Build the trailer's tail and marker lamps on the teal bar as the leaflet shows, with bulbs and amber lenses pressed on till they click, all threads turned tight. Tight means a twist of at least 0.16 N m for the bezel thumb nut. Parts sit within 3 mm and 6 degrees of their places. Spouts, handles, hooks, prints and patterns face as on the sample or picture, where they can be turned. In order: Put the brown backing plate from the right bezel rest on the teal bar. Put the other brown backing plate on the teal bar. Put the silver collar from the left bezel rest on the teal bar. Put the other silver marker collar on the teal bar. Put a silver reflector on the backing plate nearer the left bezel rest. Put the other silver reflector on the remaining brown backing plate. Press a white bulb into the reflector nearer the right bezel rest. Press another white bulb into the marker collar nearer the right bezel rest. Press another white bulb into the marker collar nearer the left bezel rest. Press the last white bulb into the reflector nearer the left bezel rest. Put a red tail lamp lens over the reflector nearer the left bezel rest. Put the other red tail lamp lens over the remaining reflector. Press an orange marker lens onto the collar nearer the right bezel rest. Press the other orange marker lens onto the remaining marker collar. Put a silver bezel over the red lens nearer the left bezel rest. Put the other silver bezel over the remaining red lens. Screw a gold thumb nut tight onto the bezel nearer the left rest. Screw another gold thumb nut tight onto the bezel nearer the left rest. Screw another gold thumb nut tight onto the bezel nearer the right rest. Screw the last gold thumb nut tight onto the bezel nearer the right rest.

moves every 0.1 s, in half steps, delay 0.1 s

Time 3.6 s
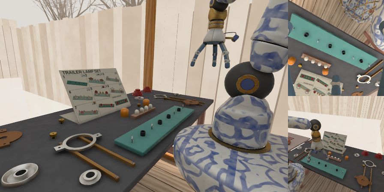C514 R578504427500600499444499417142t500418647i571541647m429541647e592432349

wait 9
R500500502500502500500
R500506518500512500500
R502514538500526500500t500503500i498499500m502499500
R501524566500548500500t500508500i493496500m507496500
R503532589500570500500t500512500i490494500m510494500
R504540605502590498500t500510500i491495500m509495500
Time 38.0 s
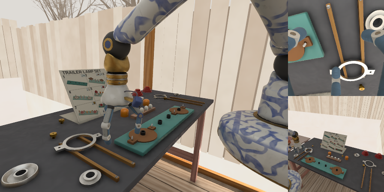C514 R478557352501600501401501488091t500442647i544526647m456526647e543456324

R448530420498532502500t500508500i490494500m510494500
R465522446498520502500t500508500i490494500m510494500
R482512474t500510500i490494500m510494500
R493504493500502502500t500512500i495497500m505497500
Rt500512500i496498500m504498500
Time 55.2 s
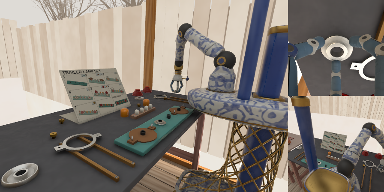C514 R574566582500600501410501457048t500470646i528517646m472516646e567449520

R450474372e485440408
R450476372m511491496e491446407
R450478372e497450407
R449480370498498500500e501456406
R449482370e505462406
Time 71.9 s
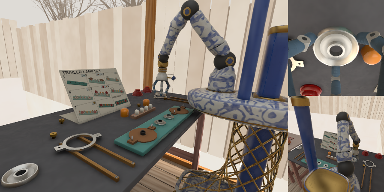C514 R534559522500600500410500456074t500455646i539523646m460523646e559435475

B496513500
B495517500
B494521500
B493524500
B492527499
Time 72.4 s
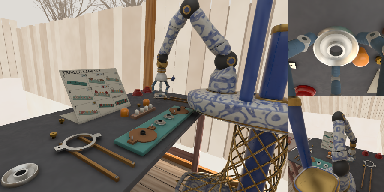C514 R531559513500600500410500456074t500455646i539523646m460523646e556435465

B491530499
B491534500
B490536500
B489539500
B488541500
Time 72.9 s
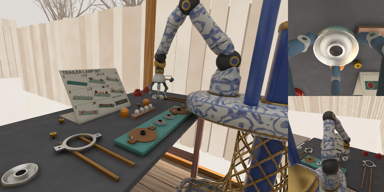C514 R525559495500600500410500456074t500455646i539523646m460523646e550435448

B488543500
B487544499
B487546499
B486547500
B486548500
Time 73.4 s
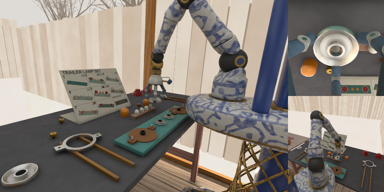C514 R518559472500600500410500456074t500455646i539523646m460523646e543435424

B486548499
B486548499
B486548500
B487548500
B487548500
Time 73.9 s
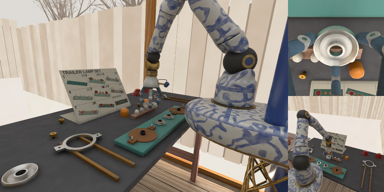C514 R510559447500600500410500457074t500455646i539523646m460523646e535435399

B487547499
B487545499
B487543500
B488541500
B489538500
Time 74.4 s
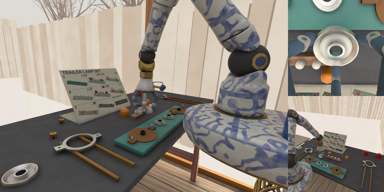C514 R503559423500600500410500457074t500455646i539523646m460523646e528435376

B490536499
B490534500
B491531500
B492527500
B494524499
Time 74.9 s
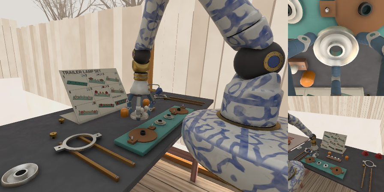C514 R497559406500600500410500457074t500455646i539523646m460523646e522435359

B494521500
B495517500
B496513500
B498509500
Rm512494498 B498506500
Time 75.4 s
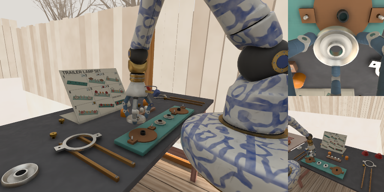C514 R495559398500600500410500457074t500455646i539523646m460523646e520435350

hold
hold
hold
hold
hold
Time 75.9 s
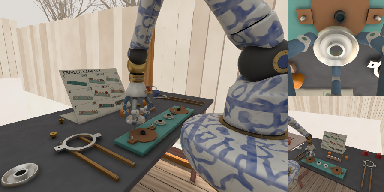C514 R495559398500600500410500457074t500455646i539523646m461523646e520435350

R513498489
R526498478
R537508470500498500500
R539520468
R528530477
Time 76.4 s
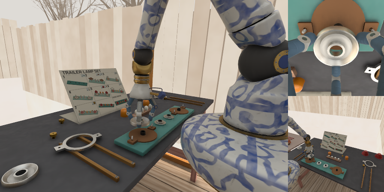C514 R502561392500600500410500456074t500455646i539523646m461523646e523432349

R513532489500500500500
R502522498
hold
hold
hold
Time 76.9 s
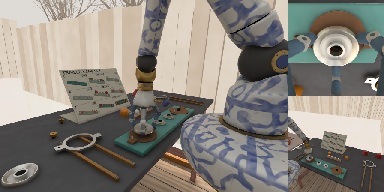C514 R503566391500600500410500456074t500455646i539523646m461523646e521434351

R500500498
R498500496
R498502496498500502500
R498508500
R500510502
R500510500
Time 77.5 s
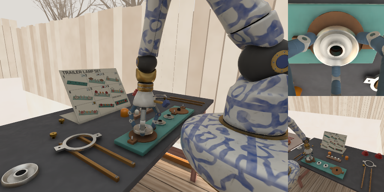C514 R503567390499600499410499456074t500455646i539523646m461523646e521435353

R500510500
R502510500
R500510500
R500510498
R500508500
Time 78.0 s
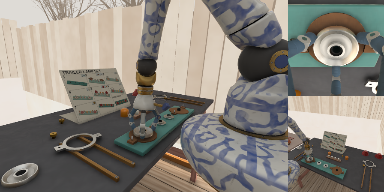C514 R503570390499600499410499456074t500455646i539523646m461523646e519436355

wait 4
Rt500507499i489495499m511493498
hold
hold
Rm510494498
Rt500503500i495498500m505497500
Rt500499500i501500500m500501500
Rm499501500
Rt500499500i502501500m499501500
Rt500498500i502501500m498501500
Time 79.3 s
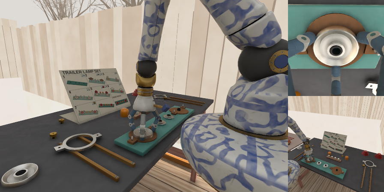C514 R503571390499600499410499456078t500454646i541523646m458524646e519436355

Rt500496500i503502500m497501500
Rt500494500i504503500m496502500
Rt500494500i504503500m497502500
Rt500498500i504503500
hold
hold
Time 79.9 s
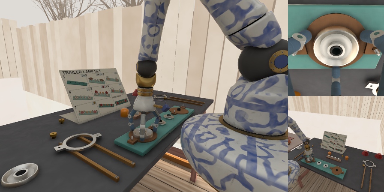C514 R503571390499600499410499456089t500448646i546527646m455526646e519436355

R500476500t500498500i502501500m497502500
R498454498i501500500
R483446488m499501500
R462450476
R430458457
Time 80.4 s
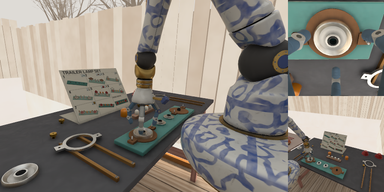C514 R499560388499600499410499456092t500446646i547527646m453527646e524431348

R406466438i499500500e488510435
R390474429e478522434
R385478426e474528441
R383484424500500500500
R381492424
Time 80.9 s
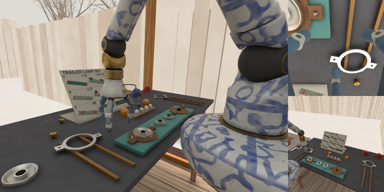C514 R471553370500600500410500456092t500446646i547527646m453527646e519437331

R381502422
R383510424e453564465
R383520424e449576469
R383528426e446584481
R388532431e445590491
